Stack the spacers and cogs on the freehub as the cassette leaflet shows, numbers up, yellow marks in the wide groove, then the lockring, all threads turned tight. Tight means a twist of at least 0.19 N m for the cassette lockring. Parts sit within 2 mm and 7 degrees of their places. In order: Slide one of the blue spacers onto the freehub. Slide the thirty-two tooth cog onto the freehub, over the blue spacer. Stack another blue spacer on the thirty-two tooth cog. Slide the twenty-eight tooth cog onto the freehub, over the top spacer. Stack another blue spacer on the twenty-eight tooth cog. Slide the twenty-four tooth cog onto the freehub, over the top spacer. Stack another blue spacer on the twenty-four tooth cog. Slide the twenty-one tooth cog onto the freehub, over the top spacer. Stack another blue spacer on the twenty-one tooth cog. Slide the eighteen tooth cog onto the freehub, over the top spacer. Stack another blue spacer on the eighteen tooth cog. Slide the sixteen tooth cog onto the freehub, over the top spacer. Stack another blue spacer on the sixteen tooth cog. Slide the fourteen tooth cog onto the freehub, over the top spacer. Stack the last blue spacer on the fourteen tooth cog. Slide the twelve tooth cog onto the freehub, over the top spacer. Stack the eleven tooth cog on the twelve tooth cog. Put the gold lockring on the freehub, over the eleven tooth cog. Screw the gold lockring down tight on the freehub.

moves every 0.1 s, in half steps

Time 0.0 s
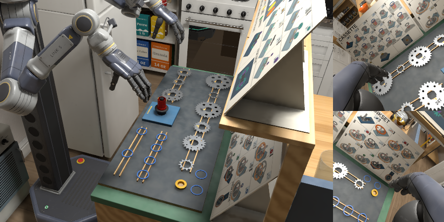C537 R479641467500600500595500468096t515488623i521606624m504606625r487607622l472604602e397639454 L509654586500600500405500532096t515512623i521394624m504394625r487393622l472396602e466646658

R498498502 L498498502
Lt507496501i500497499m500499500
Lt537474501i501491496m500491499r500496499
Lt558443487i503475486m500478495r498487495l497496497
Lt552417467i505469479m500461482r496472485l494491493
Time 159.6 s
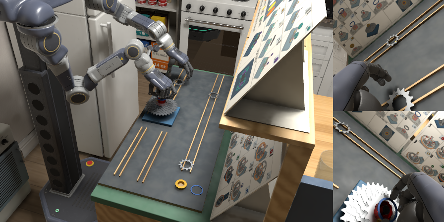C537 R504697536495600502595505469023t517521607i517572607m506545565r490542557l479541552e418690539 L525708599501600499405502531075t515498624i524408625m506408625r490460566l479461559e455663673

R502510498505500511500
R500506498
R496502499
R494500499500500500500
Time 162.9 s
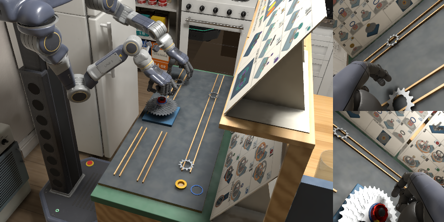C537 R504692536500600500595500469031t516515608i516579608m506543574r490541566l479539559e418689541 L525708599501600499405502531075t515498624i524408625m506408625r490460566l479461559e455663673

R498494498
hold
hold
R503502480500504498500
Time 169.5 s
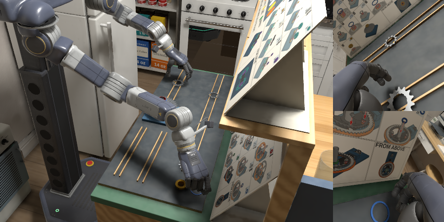C537 R533713435500600500545500411031t516515608i516579608m506544574r490540566l479539560e462668511 L524708597501600499405501531076t515499624i524408625m506408625r491460566l479461559e454663672

hold
L498512498502502498500
L499526496t500497500i500503500m500503500
L498528498t500495500m500502500
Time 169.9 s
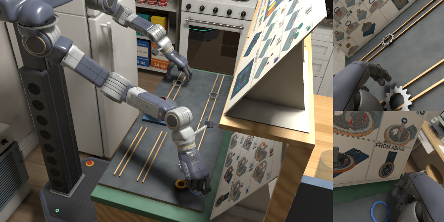C537 R533713435500600500545500411031t516515608i516579608m506544574r490540566l479539560e462668511 L524711597501600500405501532074t515498624i524409625m506409625r491460566l479461559e454664671

L498522498t500497500m500503500
L498514500t500496500i500503500m500502500
L498508500t500501500i500500501m500501500
Lt500501500i500499500
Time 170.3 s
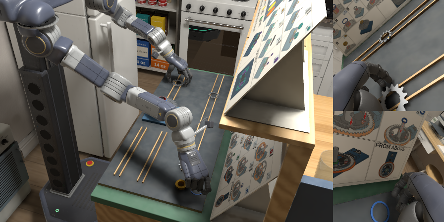C537 R533713435500600500545500411031t516515608i516579608m506544574r490540566l479539560e462668511 L524714597502600500405502532068t515494624i524412625m506411625r491460566l479461559e453666671

Li500499500
Lt500496500i500503500m500504500
Lt500495500i500505500m500505500
Lm500505500
Lt500495500i500504500m500505500
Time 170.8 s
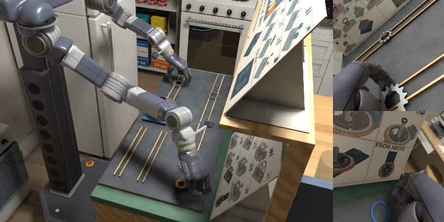C537 R533713435500600500545500411031t516515608i516579608m506544574r490540566l479539560e462668511 L524715597502600500405502532061t515491624i524415625m506416625r491460566l479461559e453666671

Lt500496500i500505500m500505500
Lt500496500m500505500
Lt500501500i500505500m501500500
Lt500498500i500501500m500501500
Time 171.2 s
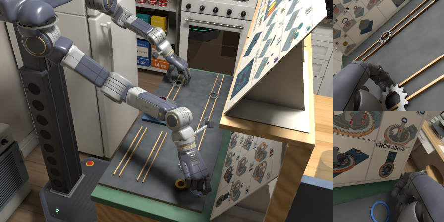C537 R533713435500600500545500411031t516515608i516579608m506544574r490540566l479539560e462668511 L524715597502600500405502532057t515490624i524419626m506419625r491460566l479461559e453666671

Lt500492500i500502500m500502500r500500499l500500499
Lt500487499i499503499m500505499r500500497l500500497
L496498499i499504499m500505499l501500497
L496486498t501488499i499506500m500507499r500500497
L495474493i500507500r499500497l501499498
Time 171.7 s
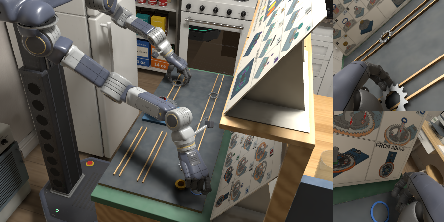C537 R533713435500600500545500411031t516515608i516579608m506544574r490540566l479539560e462668511 L524713597502600500405502532051t515486624i523420625m506420625r491460563l479461557e453666671

L489468472500498500500t500488499i500506500m500507499l500500498
L481466447500496500500i500505499m500509498r500500497l500500498
L473466424500496500500r500499497l500500498e556526453
L469466411500494500500e568528438
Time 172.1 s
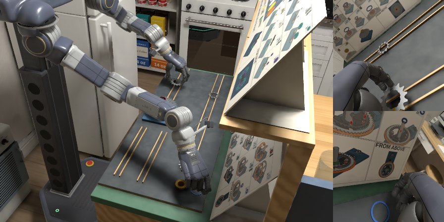C537 R533713435500600500545500411031t516515608i516579608m506544574r490540566l479539560e462668511 L521706586501600500404501530049t515485624i524422625m506420625r490460560l479460554e461669665

L468468407500494500500r500499497l500499498e572528423
L466468407500494500500e572524412
L465468409500494498500e571518404
L467466409500496498500t501488498r500499499l500499499e569508398
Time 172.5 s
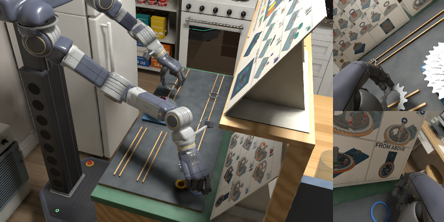C537 R533713435500600500545500411031t516515608i516579608m506544574r490540566l479539560e462668511 L514699566502600500403502525049t515485624i524422625m506420625r490459557l478459552e477674646

L467466409500496500500e564498393
L466468407500494500500e558488391
L465472409500494500500t501489499r499499499l500499499e548484389
L468480415500496500500e533484399
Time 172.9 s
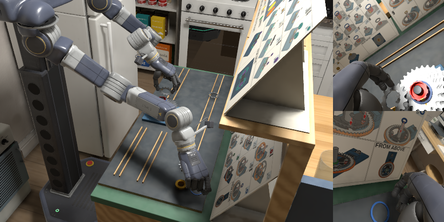C537 R533713435500600500545500411031t516515608i516579608m506544574r490540566l479539560e462668511 L507692546502600500402502520049t515485624i524422625m506420625r490458556l478458551e490673622

L476496438500498500500e515490431
L484510466498498500500e502498466
L494512487
hold
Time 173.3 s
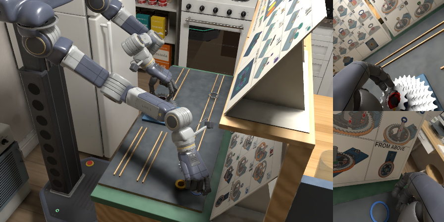C537 R533713435500600500545500411031t516515608i516579608m506544574r490540566l479539560e462668511 L504693536501600500402501518049t515485624i524422625m506420625r490457556l478458551e491672613

hold
hold
hold
hold
hold
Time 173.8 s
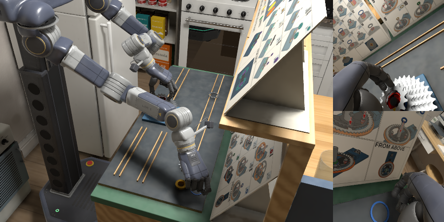C537 R533713435500600500545500411031t516515608i516579608m506544574r490540566l479539560e462668511 L504694536501600500402501518049t515485624i524422625m506420625r490457556l478458551e491672613

L498498504
hold
hold
hold
L498504502503498494500
